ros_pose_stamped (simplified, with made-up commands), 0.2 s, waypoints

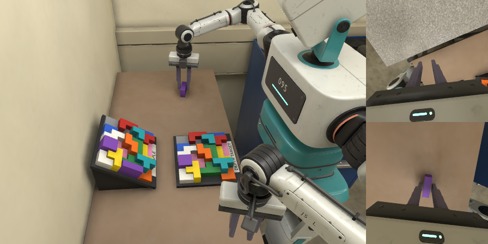R 333 -492 39, 0 0 -100, -95 30 0, 31. L 329 281 138, 0 0 -100, 94 -34 0, 31. Base. Camera 526 560 778, -13 -73 -67, -99 17 1
right_pose: {position: {x: 0.3329, y: -0.4921, z: 0.0391}, orientation: {x: -0.590, y: 0.807, z: 0.001, w: 0.001}}
right_gripper: {position: 0.0311}
left_pose: {position: {x: 0.3287, y: 0.2807, z: 0.1380}, orientation: {x: -0.820, y: -0.572, z: 0.002, w: 0.001}}
left_gripper: {position: 0.0314}
base: {forward: 0.0000, left: 0.0000, turn_left: 0.000}

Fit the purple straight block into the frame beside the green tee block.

right_pose: {position: {x: 0.3332, y: -0.4921, z: 0.0392}, orientation: {x: -0.590, y: 0.807, z: 0.001, w: 0.001}}
right_gripper: {position: 0.0143}
left_pose: {position: {x: 0.3288, y: 0.2807, z: 0.1380}, orientation: {x: -0.820, y: -0.572, z: 0.002, w: 0.001}}
base: {forward: -0.0001, left: 0.0000, turn_left: 0.000}
